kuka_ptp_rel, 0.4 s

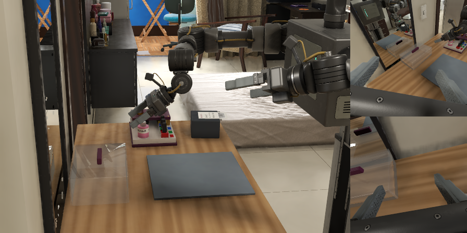R joints 87 21 -94 99 -71 -56 -18, 679 -130 989, 81 -3 -59, -4 -100 0, 96. L joints 19 72 33 126 -70 17 -106, 460 395 1244, 71 -62 -32, -70 -61 -38, 110. Torso joints 744. Base. Camera 801 1455 1577, -16 -93 -34, -99 16 1

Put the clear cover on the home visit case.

R: PTP_REL {A1 0.21, A2 -13.41, A3 -0.67, A4 -18.52, A5 7.52, A6 1.49, A7 -8.26}
